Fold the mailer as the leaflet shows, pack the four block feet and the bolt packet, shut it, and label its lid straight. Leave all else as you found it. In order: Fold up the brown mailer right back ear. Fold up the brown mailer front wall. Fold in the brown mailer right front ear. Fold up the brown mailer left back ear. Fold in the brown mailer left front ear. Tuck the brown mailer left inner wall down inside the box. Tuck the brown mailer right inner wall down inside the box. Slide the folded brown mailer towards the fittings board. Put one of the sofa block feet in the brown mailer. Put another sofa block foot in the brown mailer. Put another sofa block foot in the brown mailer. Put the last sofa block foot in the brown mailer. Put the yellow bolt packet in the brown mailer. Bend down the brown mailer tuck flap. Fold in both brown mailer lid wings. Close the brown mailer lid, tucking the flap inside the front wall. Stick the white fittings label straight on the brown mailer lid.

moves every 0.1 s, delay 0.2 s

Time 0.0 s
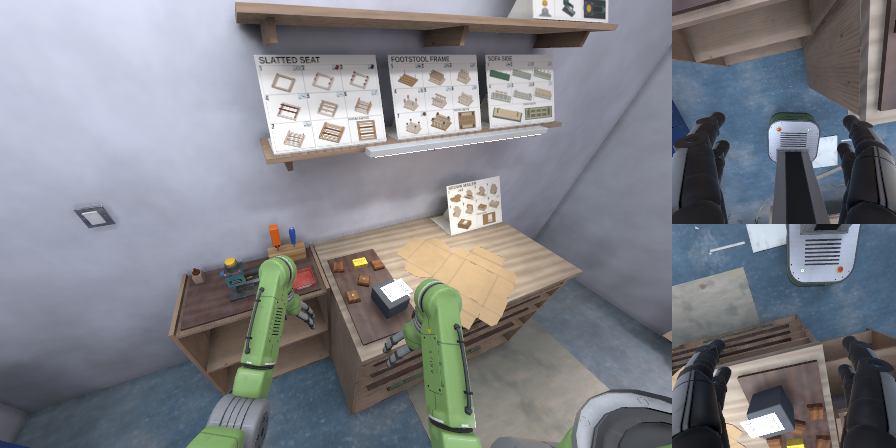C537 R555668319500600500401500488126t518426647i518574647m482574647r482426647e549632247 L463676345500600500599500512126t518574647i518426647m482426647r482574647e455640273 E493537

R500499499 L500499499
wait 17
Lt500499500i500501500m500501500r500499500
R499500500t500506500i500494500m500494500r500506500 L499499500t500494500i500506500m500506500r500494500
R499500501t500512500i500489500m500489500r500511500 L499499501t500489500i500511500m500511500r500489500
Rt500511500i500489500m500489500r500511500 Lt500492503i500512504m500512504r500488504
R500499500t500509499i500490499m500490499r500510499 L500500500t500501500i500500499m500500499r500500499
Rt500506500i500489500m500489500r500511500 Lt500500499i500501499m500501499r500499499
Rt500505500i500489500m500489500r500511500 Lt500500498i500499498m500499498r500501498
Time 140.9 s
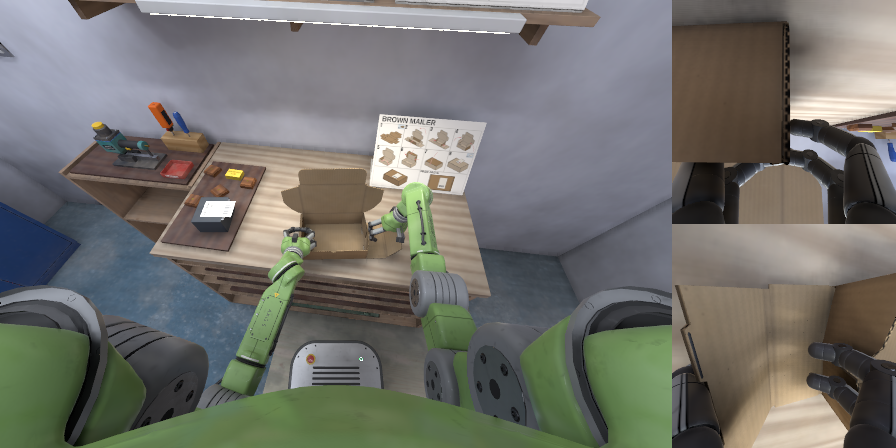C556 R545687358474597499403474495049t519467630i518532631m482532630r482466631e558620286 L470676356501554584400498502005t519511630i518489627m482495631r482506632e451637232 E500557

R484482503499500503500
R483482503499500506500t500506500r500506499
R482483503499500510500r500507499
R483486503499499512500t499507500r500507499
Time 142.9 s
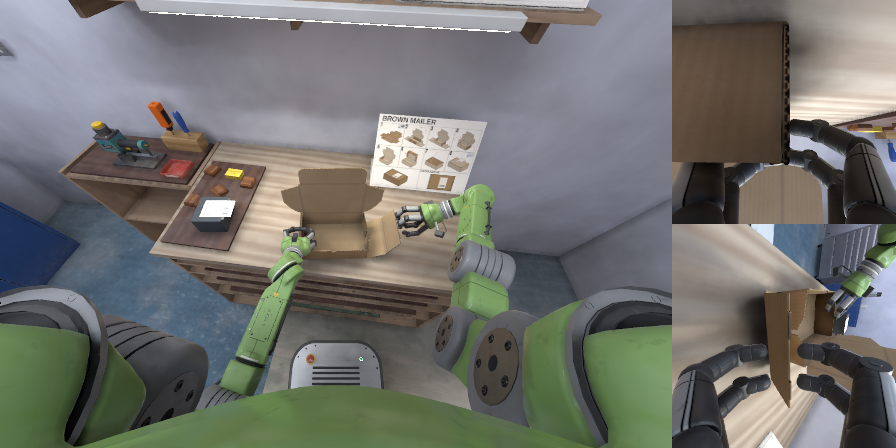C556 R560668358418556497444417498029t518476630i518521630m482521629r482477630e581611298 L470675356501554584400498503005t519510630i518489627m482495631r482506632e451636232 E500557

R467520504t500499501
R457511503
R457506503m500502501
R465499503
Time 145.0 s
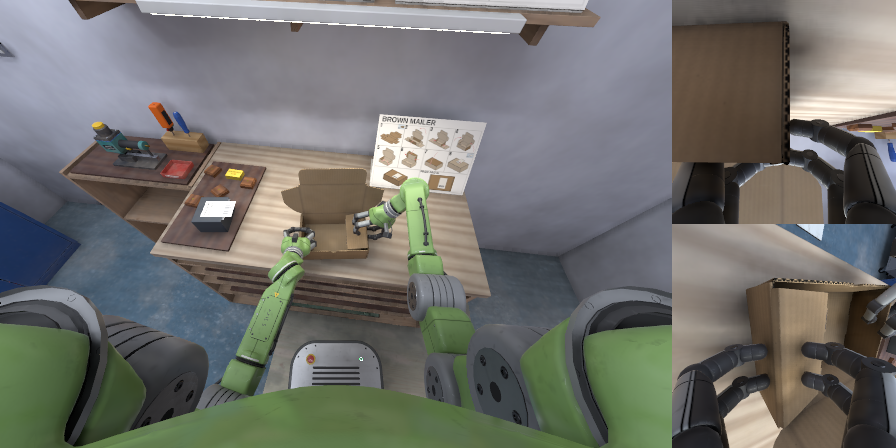C556 R526676357449586498414449497033t518476630i518525632m482526633r482477631e556621285 L470676356501554584400498503005t519510630i518489627m482496631r482506632e451636232 E500557

R499519503500500476500i500498500m500497499
R500521503500500478500
R501520503500500481500i500498499
R501515503500500489500
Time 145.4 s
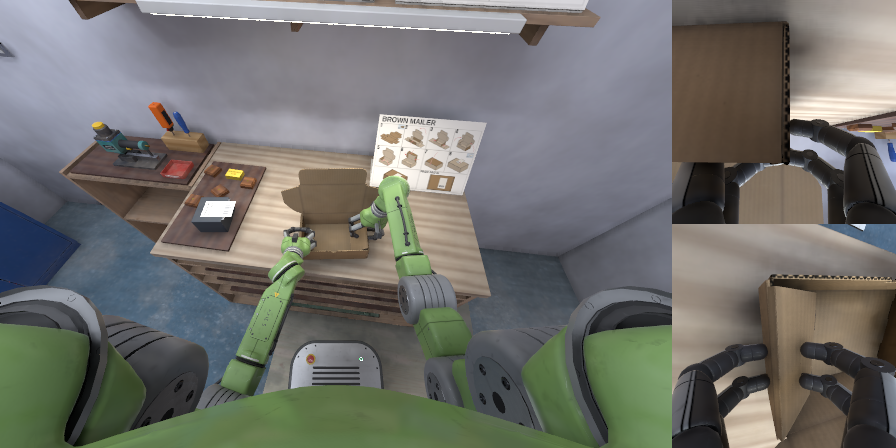C556 R526680357477597499403477497031t518477631i518524631m482523630r482477631e551621285 L470676356501554584400498503005t519510630i518489627m482495631r482506632e452636232 E500557

hold
hold
Rt501501500r500501500
R501505502499500499500
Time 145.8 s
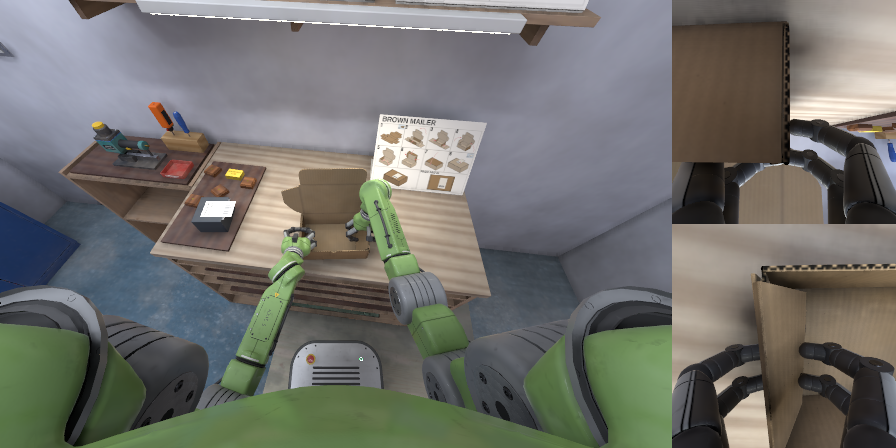C556 R527685357494600500400494497030t518477631i518523631m482522630r482477631e548622285 L470676356501554584400498503005t519510630i518489627m482495631r482506632e452636232 E500557

R501512502499499496500
R500517502500499495500m500500501
R500513503500500496500
R501507503
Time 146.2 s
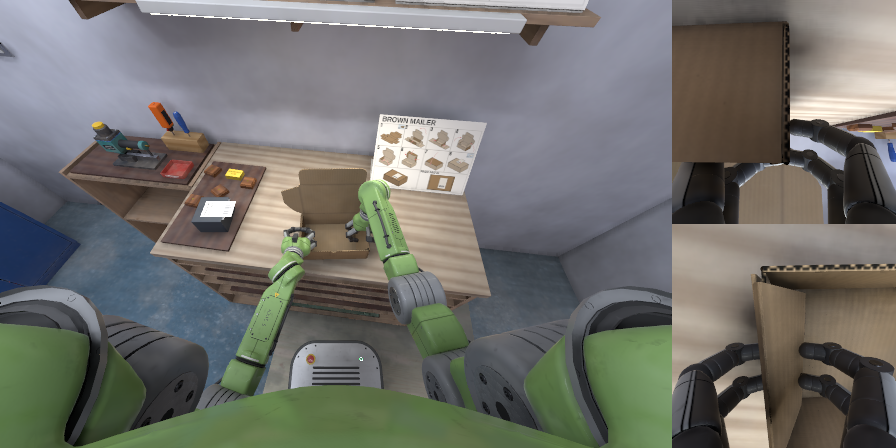C556 R527686357497600499400497496029t519478631i518523631m482522630r482477630e547622286 L470676356501554584400498503005t519510630i518489627m482495631r482506632e452636232 E500557

R501505503500500500500t499500500
hold
Rr500503500
R501503503502500500500r500505500
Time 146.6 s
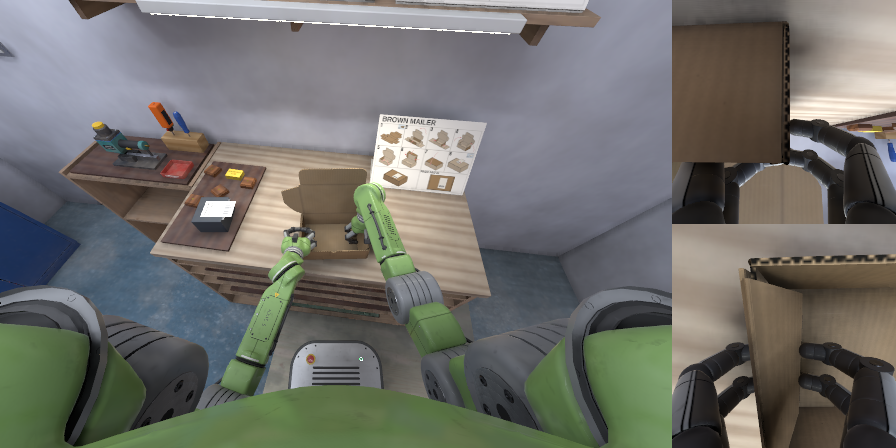C556 R527689357501600500400500496029t519478631i518523630m482523631r482477631e546623286 L470676356501554584400498503005t519510630i518489627m482495631r482506632e452636232 E500557

R501503504504500500500m500499500r500501500
R501503504504500500500t500507497i500489496m500488495r500510495
R501503504504500500500t500514493i500479489m500478488r500520488
R501502504504500501500t500518490i500473483m500473483r500526483
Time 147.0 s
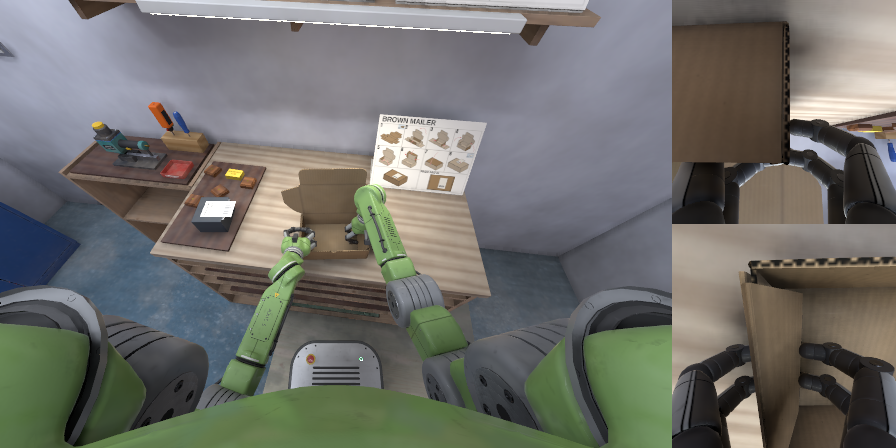C556 R527689357500600503400500496029t518478631i518523630m482523631r482479631e546624284 L470676356501554584400498503005t519510630i518489627m482496631r482506632e452636232 E500557

R501501504505499501500i500480487m500481488
R500502503505499500500t500512494i500487493m500487493r500521487
R498501503505500500500
R499501504505500501500t500508496r500518488
